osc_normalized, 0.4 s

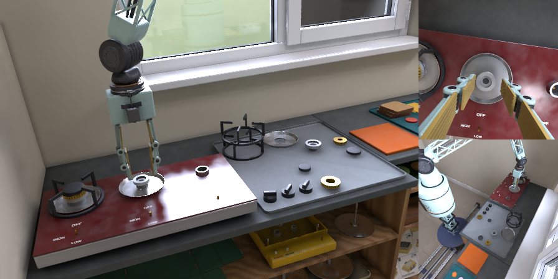R 686 -554 884, 1 0 -100, -100 0 -1, 60. Base. Camera 749 416 1409, -25 -87 -43, -95 31 -7

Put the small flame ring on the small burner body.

[-0.525, -0.053, 0.118, 0.002, 0.003, -0.091, 0.31, 0.000, 0.000, 0.000]
